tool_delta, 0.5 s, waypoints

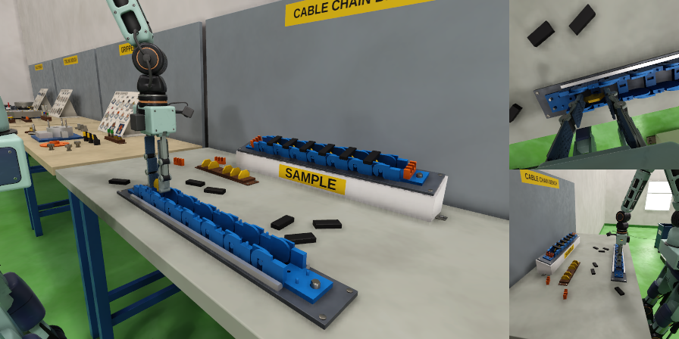R -233 217 676, -1 100 0, 71 1 -70, 45. Base. Camera 282, 1 26 97, 100 -2 0

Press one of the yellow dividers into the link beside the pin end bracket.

R499500511500500500491 B500500500
